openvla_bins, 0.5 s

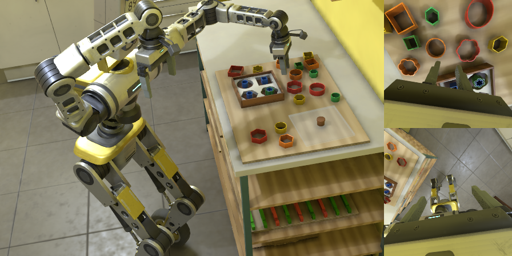R -89 -128 1509, 11 77 62, -52 58 -62, 110. L 365 -232 2109, 23 79 57, -34 61 -71, 38. Base. Camera 1247, -11 -77 -62

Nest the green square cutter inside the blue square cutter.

128 128 128 128 128 128 255 175 96 177 118 59 74 87 128 128 128
